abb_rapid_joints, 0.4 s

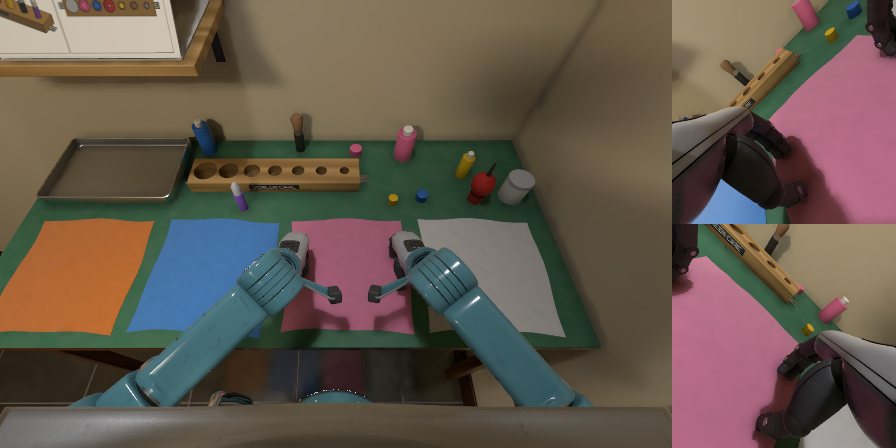R joints 6 17 -35 116 -10 -75 40, 403 -125 775, 1 1 -100, 100 0 1, 56, tips 15 10 124, 21 80 125, 4 82 125. L joints 12 13 -45 111 -15 -79 48, 402 71 775, 2 0 -100, -100 0 -2, 41, tips 15 -20 124, 21 -74 125, 4 -77 125. Torso joints 320. Base. Head 0 57. Camera 133 0 1362, 54 0 -84, 0 -100 0
T_ROB_R: MoveAbsJ [5.8,17.1,-35.1,115.7,-10.0,-75.0,40.2], vmax, fine, tool0;
T_ROB_R: g_MoveTo 55.8;
T_ROB_R: Set_thumb [15.0,9.9,124.1];
T_ROB_R: Set_index [21.4,79.7,125.3];
T_ROB_R: Set_middle [4.3,81.7,125.1];
T_ROB_L: MoveAbsJ [11.7,13.2,-45.2,111.1,-14.7,-79.2,47.9], vmax, fine, tool0;
T_ROB_L: g_MoveTo 41.0;
T_ROB_L: Set_thumb [14.9,-19.7,123.8];
T_ROB_L: Set_index [20.9,-73.9,124.6];
T_ROB_L: Set_middle [4.4,-77.4,124.8];
Set_torso [319.7];
Set_base [0.0,0.0,0.0];
Set_head [0.0,57.3];

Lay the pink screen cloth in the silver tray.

T_ROB_R: MoveAbsJ [5.6,17.2,-35.1,115.4,-10.4,-74.5,40.3], vmax, fine, tool0;
T_ROB_R: g_MoveTo 47.4;
T_ROB_R: Set_thumb [14.1,13.0,124.3];
T_ROB_R: Set_index [20.9,80.4,125.0];
T_ROB_R: Set_middle [4.4,80.2,124.9];
T_ROB_L: MoveAbsJ [11.6,13.2,-45.2,110.8,-15.0,-78.7,48.1], vmax, fine, tool0;
T_ROB_L: g_MoveTo 53.9;
T_ROB_L: Set_thumb [14.9,-11.4,123.9];
T_ROB_L: Set_index [20.9,-79.9,125.6];
T_ROB_L: Set_middle [4.4,-80.4,125.8];
Set_base [0.1,0.1,0.0];
Set_head [0.1,57.3];
